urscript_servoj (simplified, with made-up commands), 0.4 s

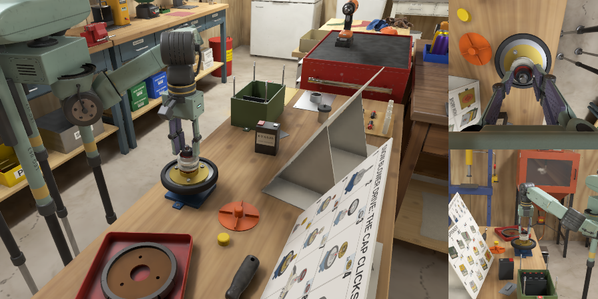R joints -43 111 69 113 62 99 27, 604 -133 146, 0 0 -100, -97 24 0, 38. Torso joints 609. Base. Camera 856 -794 570, -20 83 -53, 98 22 -2
servoj([-0.7515, 1.9353, 1.2115, 1.9754, 1.0854, 1.7340, 0.4768])
rq_move(175)
set_torso([0.609])
set_base([0.000, 0.000, 0.0000])

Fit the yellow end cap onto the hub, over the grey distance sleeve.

servoj([-0.7502, 1.9439, 1.2004, 1.9639, 1.0746, 1.7442, 0.4798])
rq_move(172)
